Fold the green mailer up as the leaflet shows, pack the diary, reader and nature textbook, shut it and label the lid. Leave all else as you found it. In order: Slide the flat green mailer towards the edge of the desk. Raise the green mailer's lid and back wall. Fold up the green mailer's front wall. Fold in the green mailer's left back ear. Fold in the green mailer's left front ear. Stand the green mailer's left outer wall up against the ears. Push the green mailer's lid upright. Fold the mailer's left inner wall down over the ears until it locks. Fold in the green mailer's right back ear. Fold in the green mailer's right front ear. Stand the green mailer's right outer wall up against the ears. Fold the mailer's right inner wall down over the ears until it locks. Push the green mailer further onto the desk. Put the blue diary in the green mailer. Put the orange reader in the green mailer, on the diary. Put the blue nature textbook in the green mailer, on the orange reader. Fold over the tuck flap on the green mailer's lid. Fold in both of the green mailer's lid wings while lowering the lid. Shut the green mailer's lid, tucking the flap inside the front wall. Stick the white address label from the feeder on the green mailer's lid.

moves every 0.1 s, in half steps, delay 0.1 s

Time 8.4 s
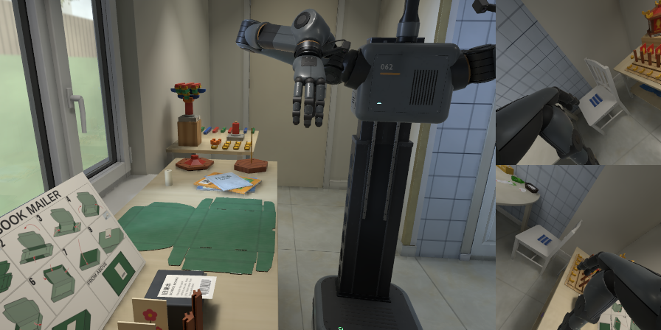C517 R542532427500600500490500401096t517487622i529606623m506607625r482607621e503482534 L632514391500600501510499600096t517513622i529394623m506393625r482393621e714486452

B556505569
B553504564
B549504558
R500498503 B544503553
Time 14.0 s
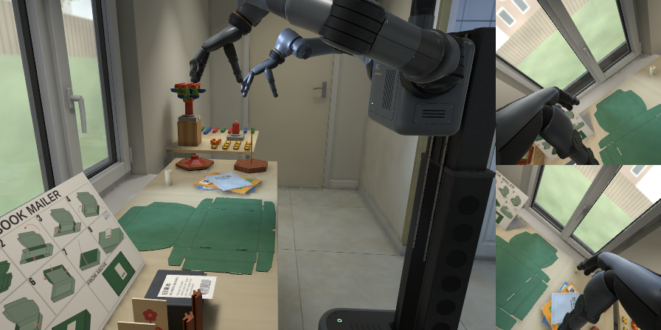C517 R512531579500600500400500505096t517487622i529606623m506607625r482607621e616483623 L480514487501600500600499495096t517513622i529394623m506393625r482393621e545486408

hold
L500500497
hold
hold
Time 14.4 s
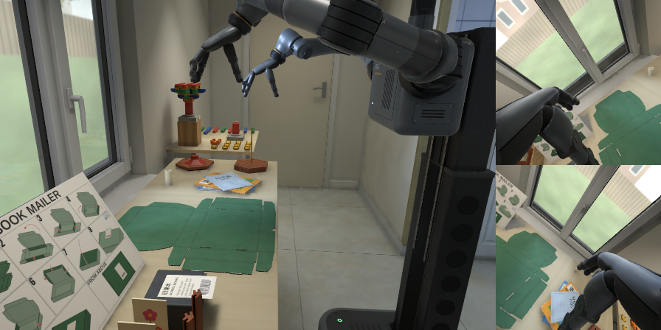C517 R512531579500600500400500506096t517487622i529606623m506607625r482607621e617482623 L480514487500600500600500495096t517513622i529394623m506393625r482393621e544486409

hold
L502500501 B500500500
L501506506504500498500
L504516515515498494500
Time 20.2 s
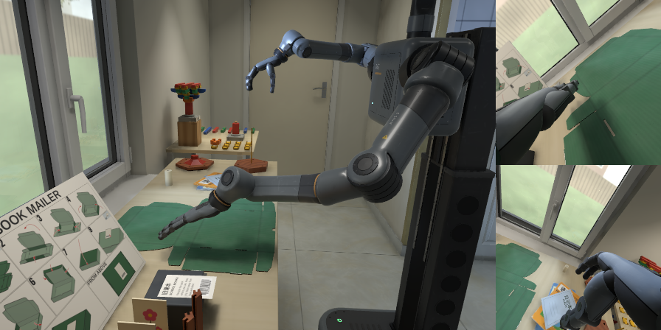C517 R513527600487598485405492530077t517500624i528593625m506594625r483593621e630495625 L467626466497600500600503491028t558397574i533357597m506347602r478356597e567559416

R504504578477526510500t500498500i500501500e535530497 L501502498
R505512579477526510500e529526495 L500504500
R506518578477524510500e529526495 L498504499
R506520575477524510500 L498502499
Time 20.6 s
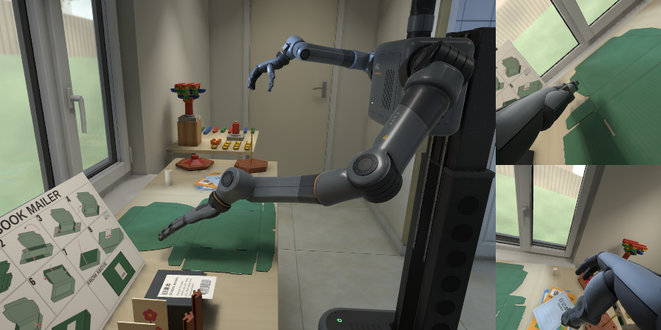C517 R514528617475593472414491550073t517503624i528592625m506592625r483592621e637503625 L467627466497600500600503491028t558397574i533357597m506347602r478356597e567559416

R504528568476524509500 L500502500
R500540560473522509500
R496550555473522509500 L500504500
R496556552472522507500
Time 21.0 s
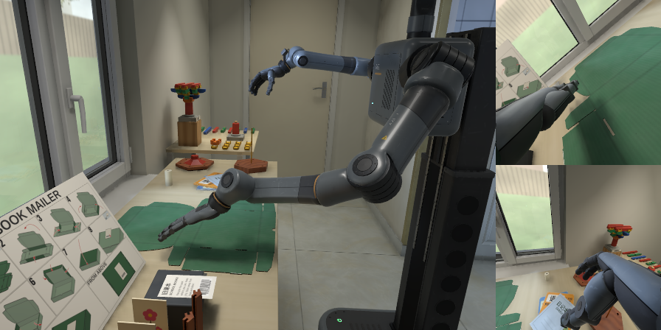C517 R514536633460582459426498567075t517501624i528592625m506592625r483592621e641510623 L467628465497600500600503491028t558397574i533357597m506347602r478356597e567560417

R492562544472520507500e494512501 L500502500
R485570534472520507500e488508503 L500502500
R477578520472518504500 L500504500
R471588508470516503500 L500504500
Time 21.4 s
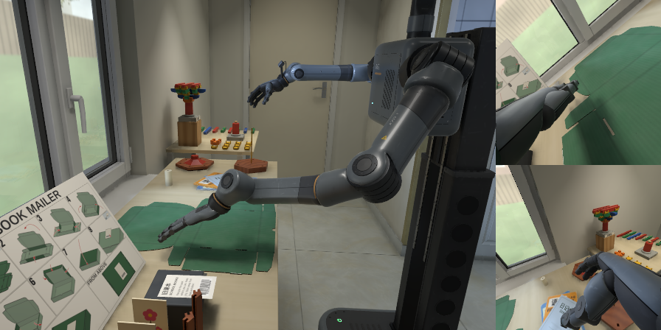C517 R512548641451571450435509576075t517501624i528592625m506593625r483592621e640511624 L467628465497600500600503491028t558397574i533357597m506347602r478356597e567560417

R465592496469514501500
R462588487472512501500 L500504500
R459582474474510501500 L500504500
R456576462477508500500 L498504499
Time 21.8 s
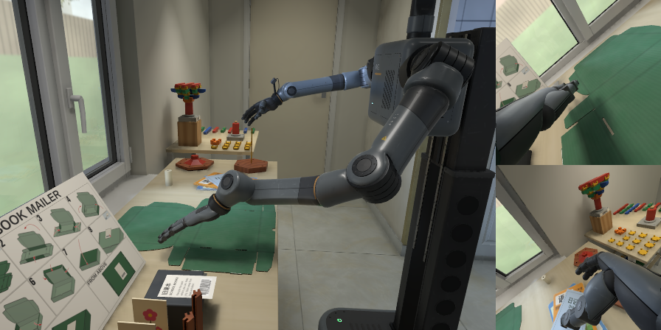C517 R503570639444557439444527578075t517501624i528592625m506593625r483592621e629519625 L467629466497600500600503491028t558397574i533357597m506347602r478356597e567560417

R453574452478506499500
R451572448480504497500 L500502500
R451568445481502498500 L499504502
R450560440484502498500
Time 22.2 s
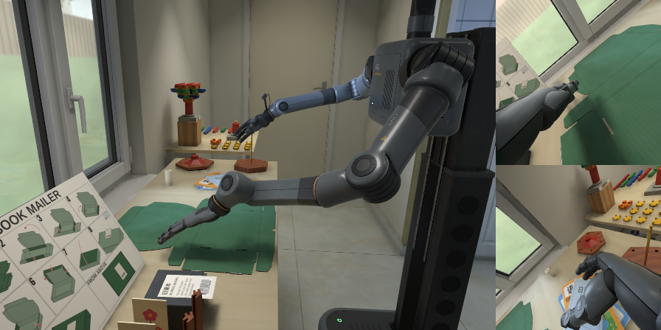C517 R494584630443548433446540575075t517501624i528592625m506593625r483592621e621530623 L466630465497600500600503491028t558397574i533357597m506347602r478356597e567560418

R451554433485500496500 L500502500
R452546428487498498500 L500504497
R451544425488498496500
R451544425488498496500 L500502500
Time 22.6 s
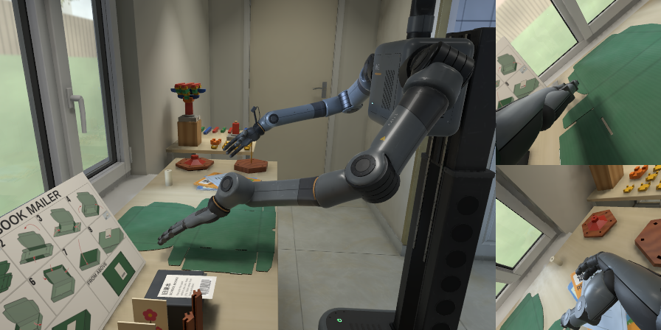C517 R481597612444540427447550568075t517501624i528592625m506593625r483592621e607545616 L466631465497600500600503491028t558397574i533357597m506347602r478356597e567560418

R451542425488498496500 L500502500
R452540424490496497500 L500504500
R452532424491496498500 L498504499
R453524419492496497500 L500504500500502500500
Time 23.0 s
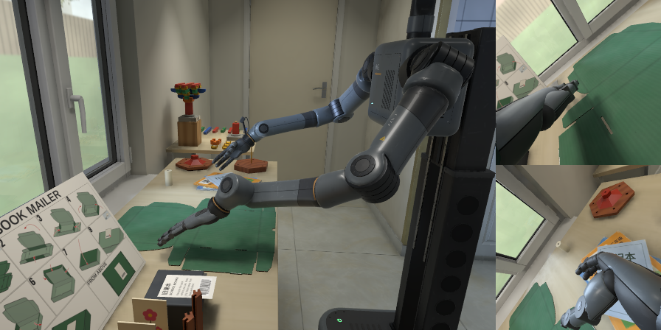C517 R472605597447535423446557563075t517501624i528592625m506593625r483592621e598551609 L466632465497600500600503491028t558397574i533357597m506347602r478356597e567560419

R454520418495494496500 L499502502
R454518418494494498500 L500502500
R454520418494494498500 L500502500
R454520418495494496500 L500504500
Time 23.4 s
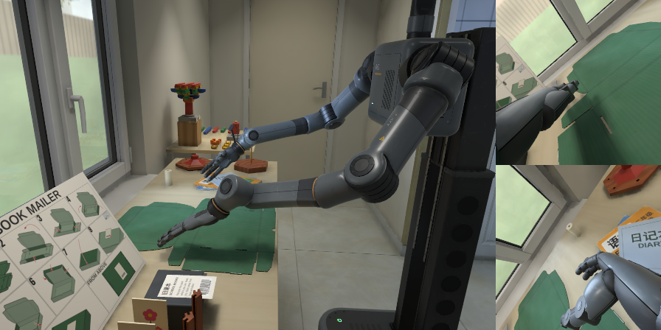C517 R461610578451532419445561557075t517501624i528592625m506593625r483592621e587556599 L466632466497600500599503490028t558397574i533357597m506347602r478356597e567560419

R459516429495494496500
R468512443497496498500 L500502500
R481508466498498499500 L500502500
R492504487e488494493
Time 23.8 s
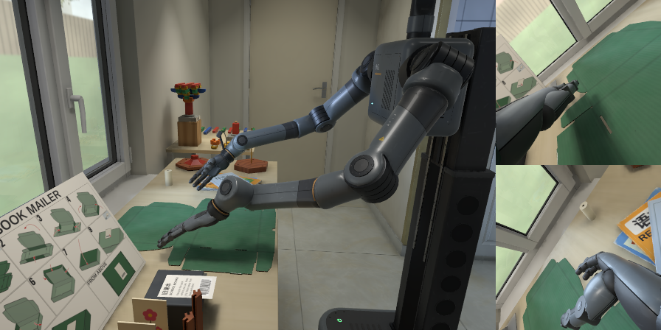C517 R453613562456530415443564552075t517501624i528592625m506593625r483592621e576557589 L466633465497600500599503490028t558397574i533357597m506347602r478356597e567561419

hold
hold
R502502501 L500502500
R500518500 L500518500
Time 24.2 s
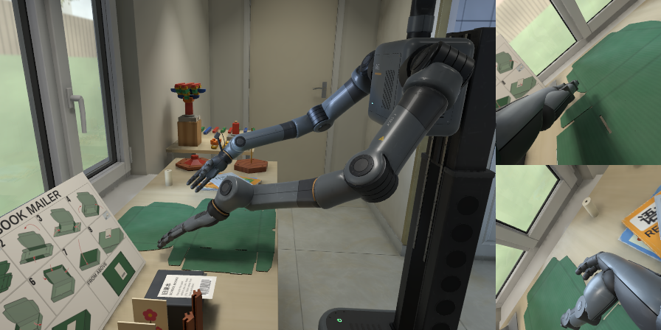C517 R452614561456530415444564552075t517501624i528592625m506593625r483592621e574556588 L466633466497600500599503490028t558397574i533357597m506347602r478356597e567561419

R500534500 L500534500
R500538500 L500540500
R500536500 L500536500
R500528500 L501528498
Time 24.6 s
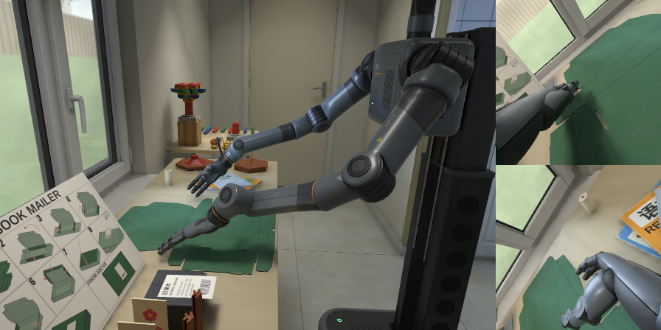C517 R452620561456530415443564552075t517501624i528592625m506593625r483592621e572556585 L466639466497600500599503490028t558397574i533357597m506347602r478356597e566562423

R500518500 L501518498
R500508500 L500510500
Rr500501500
Rr500502500 L500504500
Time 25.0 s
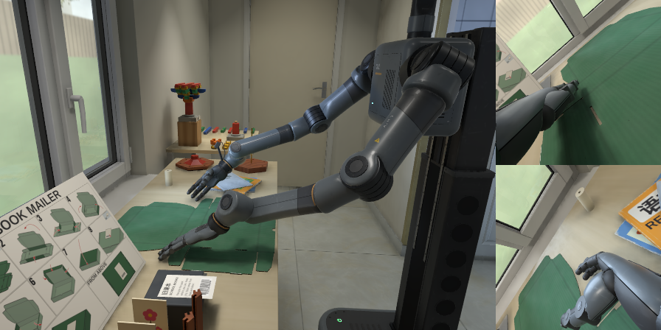C517 R452624561456530415443564552075t517501624i528592625m506593625r483591621e569556582 L466643465496600500599504490029t558397574i533357597m506346600r478356597e566563426

R501506498498500499500
Lm500502503
Rr500503499 Lm500503503
Rr500504499 Lm500503504
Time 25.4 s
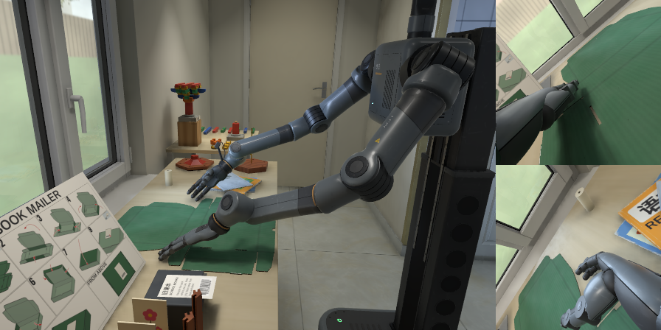C517 R452624561456530415443564552075t517501624i528592625m506593625r483591621e569556582 L466643465496600500599504490029t558397574i533357597m506345600r478356597e566563426

L500506500m500503503
L500508500m500503504
Rr500505500 L500508500
L500510500m500504505
Lm500505505
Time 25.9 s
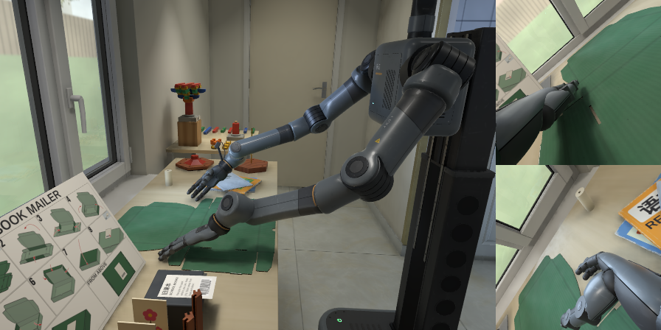C517 R452624561456530415443564552075t517501624i528592625m506593625r483592621e569556582 L466644465495600500599505490029t558397574i533357597m506345599r478356597e567563426

hold
hold
R513506500 L514508498m500505506
R528506499r500504499 L531508496
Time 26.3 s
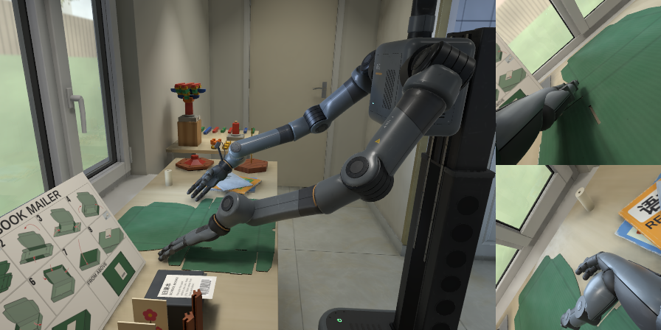C517 R452624561456530415443564552075t517501624i528592625m506593625r483592621e569556582 L466644466494600500599506490029t558397574i533357597m506346599r478356597e567563426

R547506498 L549506495498498496500m500506507
R561506496 L560506493i500500499m500507508e539510462
R564506495498498499500 L563506493i500500499m500508508
R564506495 L563506493i500501500m500508508
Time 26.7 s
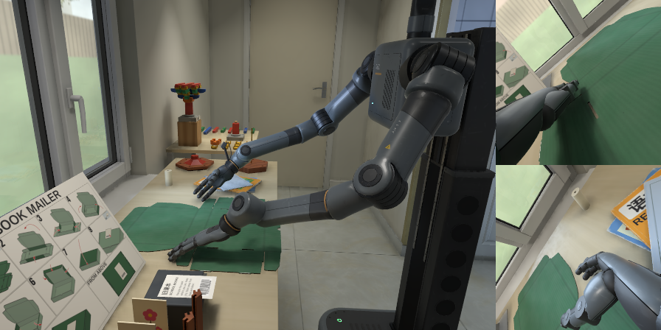C517 R460624560456530415443564552075t517501624i528592625m506593625r483593621e580560588 L475644465494600500599506491029t558397574i533357596m506345599r478356597e574566420

R562506494 L563508493i500501501m500507508
R561506496e560508523 L562508494m500507508
R552506494e548504519 L554508495499498494500i500499500
R541506496 L542508497i500500501
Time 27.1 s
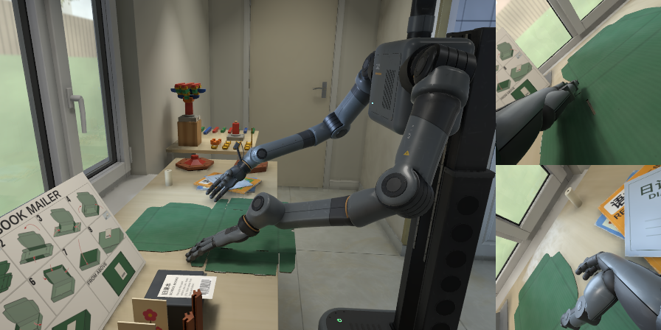C517 R472624559457529415442564551075t517501624i528592625m506593625r483593621e593564593 L487644464494600500599506491029t558397574i533357595m506346601r478355597e584567413

R522506497 L524510495
Rr500502500
R503506500500500497500r500501500 L504508498
Lm500508508
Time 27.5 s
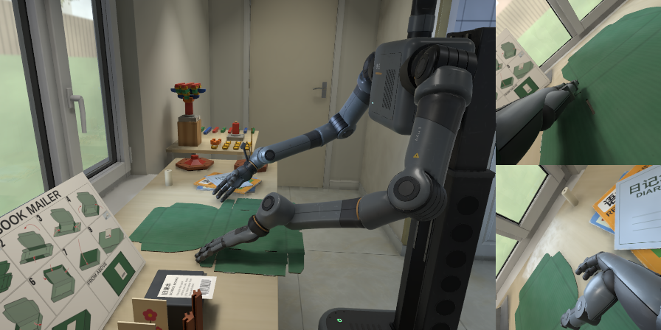C517 R478624559457529415442564551075t517501624i528592625m506593625r483594621e598564595 L493644464494600500599506491029t558397574i533356596m506347601r478355597e588568411

Rr500501500
R503504500 L504506498
R500494500 L501496498
R497480500r500501500 L501484498i500501501
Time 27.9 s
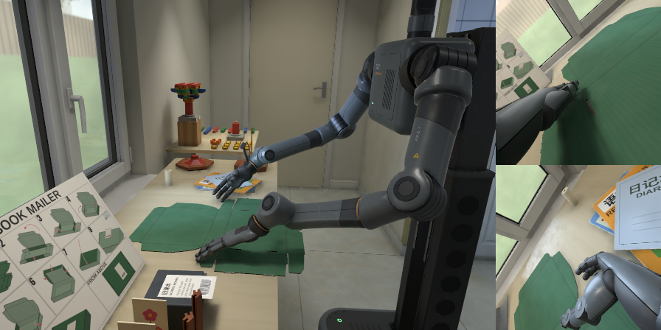C517 R478623559457530415443564551075t517501624i528592625m506593625r483594621e599564595 L493643464495600499599505491028t558397574i533357596m506348603r478356597e588568411

R489466504494500501500r500499500 L509472502501504496500
R480462510490500503500 L522466507501508498500m500504504
R467472520481500506500r500498500 L548476513501516498500m500497497
R456484535472500507500 L572490517500524497500m500494494e531482459
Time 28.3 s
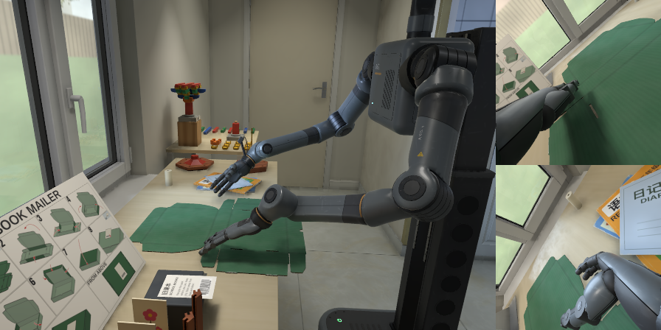C517 R474617560457524413442566548075t517501624i528592625m506593625r483593621e597562597 L496637465496600500599504487025t558397574i533358597m506354609r478356597e589566408

R449488541468500509500 L583496520500528500500m500493493e535480457
R448488539468502509500 L583498520500528500500
R457490530471502508500 L584498521500528500500
R468492523477500508500 L582498522500528500500
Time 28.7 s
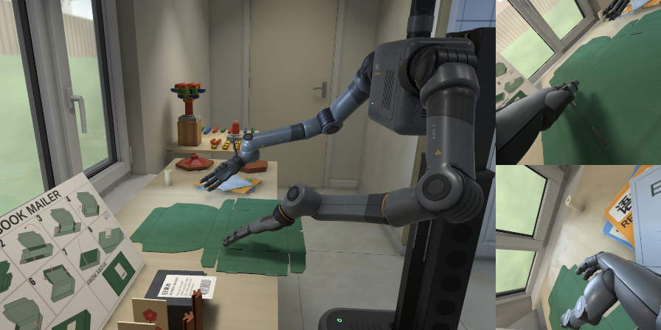C517 R463613569455501411438572532075t517501624i528592625m506593625r483593621e585560594 L515636469496600501594504466028t558397574i533358597m506347602r478356597e597563399

R482496514486500505500 L580498520500528500500
R494500505 L580498523501528498500
L578498524501528498500
R500502500 L576498522500528500500e514478478
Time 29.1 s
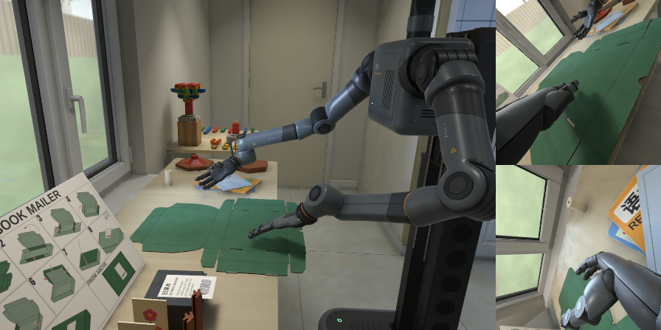C517 R460612571455491411436573525075t517501624i528592625m506593625r483593621e576558588 L532636474496600502585504447028t558397574i533358597m506347601r478356597e604559393

R496506495500500497500 L576498522500528500500e511480478
R491510488 L573498526501528498500e510484483
R487516480498502499500 L572498527501528498500e508486486
R485520476498502499500 L569498525500528500500e506488489
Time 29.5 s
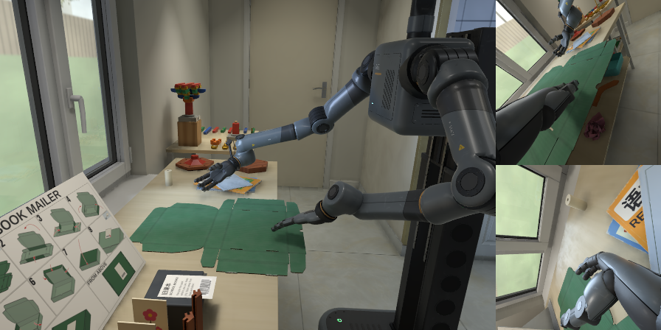C517 R458614569454491411437573525075t517501624i528592625m506593625r483593621e573557585 L551635480497600503569505428028t558397574i533358597m506347601r478356597e608554388

R489514482 L557506521500522500500e504494495
L541514516500516500500
L523526510
L508534503501504498500
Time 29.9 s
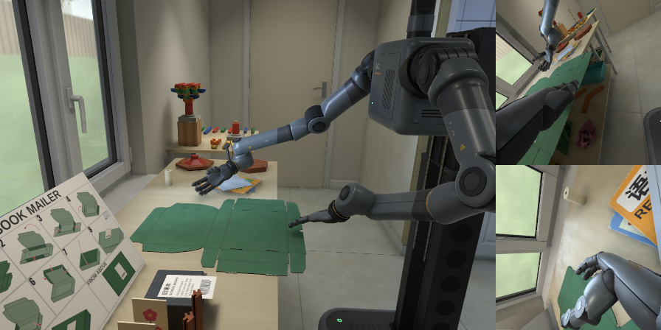C517 R457616566454491411437574525075t517501624i528592625m506593625r483593621e570556582 L560637484496600503560505420028t558397574i533358597m506347601r478356597e609554388

L500532500
L497528500
L497526500
L498526499
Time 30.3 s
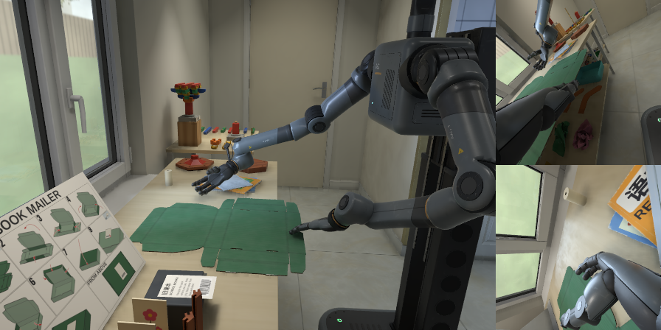C517 R457616566454491411437574525075t517501624i528592625m506593625r483593621e570556582 L560644484497600504559505419029t558397574i533358597m506345599r478356597e610556391

L498524499m500502503
R500502500 L497518500498498499500m500503503
L498510499m500502502r500501501
Lm500502502
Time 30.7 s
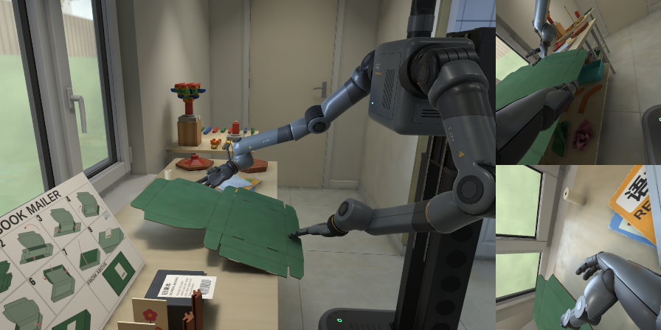C517 R457616566454491411437574525075t517501624i528592625m506593625r483593621e570556582 L560647484496600505559506420028t558397574i533358597m506347601r478355596e611559393

hold
Lr500502502
R498500496
R496498479 Lm500502502
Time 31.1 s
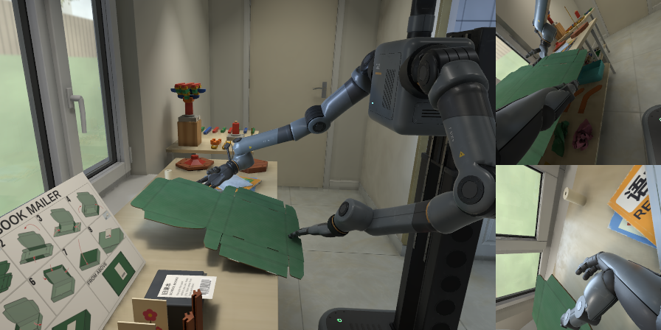C517 R457616566454491412437574525075t517501624i528592625m506593625r483593621e570556582 L560647484496600505559506420028t558397574i533358597m506347601r478355596e612559393

R496494459498498499500 L500504497
R495496444 Lr500502503
R496496439500498500500
R501494453502498501500
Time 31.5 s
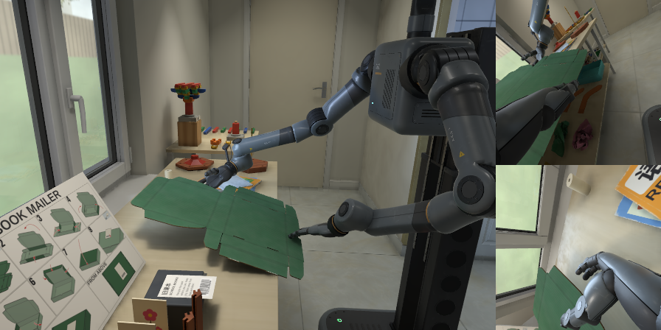C517 R456615556455491411437574524075t517501624i528592625m506593625r483593621e572559581 L560647484496600505559506420028t558397574i533358597m506347601r478355596e612559393

R506490472 L498500499r500502502
R508486489502500501500 L500490500
R508488496502500501500 L502476501
R504492498502498501500 L503462502r500502502
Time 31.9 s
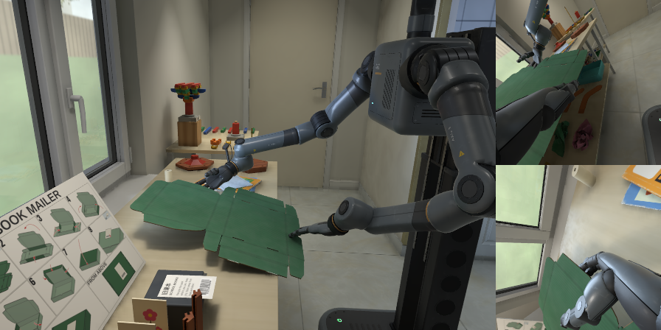C517 R457613551456492411437573525075t517501624i528593625m506593625r483593621e577561583 L560645484496600504559506420028t558397574i533358597m506348603r478357598e611558392

R503496500 L501454508500496500500m500499499r500500499
L485458529503490502500r500499499
L470468553508484506500
Ri500499500 L456476572512478511500m500499499e515552559
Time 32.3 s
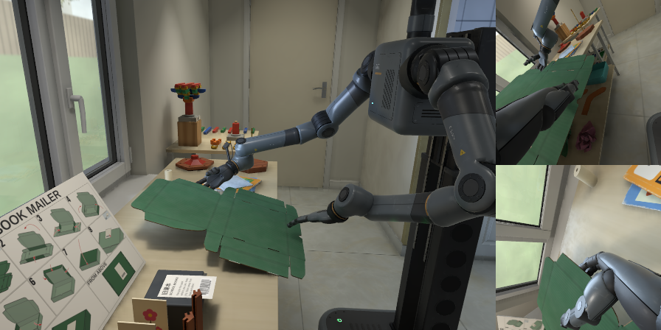C517 R458612551457492410436573525075t517501624i528593625m506593625r483593621e578561584 L558637489495600506563508423028t558397574i533358597m506348602r478356597e611557391

L446484582513476512500
L437494583512476514500
L432504579512478514500
Ri500499499 L430514575510480513500
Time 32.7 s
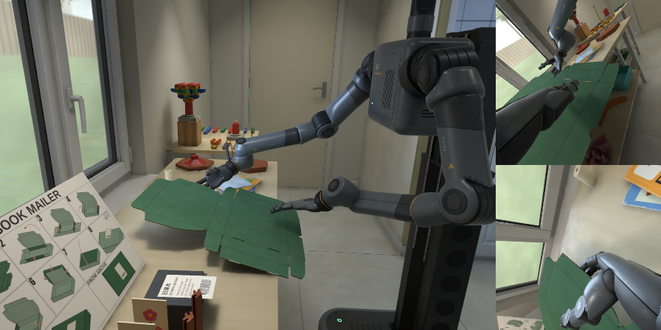C517 R458612551456492410436573525075t517501624i528592625m506593625r483593621e578562584 L543635509482597514576522438028t558397574i533358597m506347601r478356597e615572413

L427522570509480514500
L431528565508482513500e492526604
L443532555507486510500e466514575
Ri500500501 L463536535505492506500e461506541
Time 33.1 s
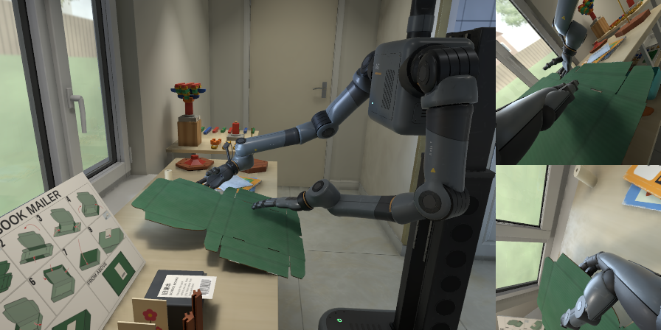C517 R458612551456492410436573525074t517501624i528592624m506593625r483593621e578562584 L529639522473595516580531450028t558397574i533358597m506347601r478356597e614578431

L483542512503496502500e468502519
Ri500500501 L495544504e478500513
R500498500 L499544502
L499540502498500499500m500502503
